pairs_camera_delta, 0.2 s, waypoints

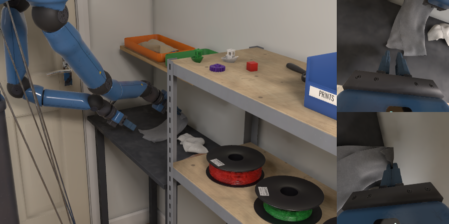R 42 -5 2217, 68 43 60, 53 -85 1, 4. L -169 65 2184, 65 47 60, 55 25 -79, 20. Base. Camera 899, 0 -93 -36

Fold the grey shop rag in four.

R: position x=+0 y=+0 z=+0 rotation rx=+0.1 ry=+0.0 rz=+0.1 grip=-2 | L: position x=-2 y=-4 z=-11 rotation rx=-2.0 ry=-1.3 rz=+0.6 | base forward=+0 left=+0 turn_left=+0.0
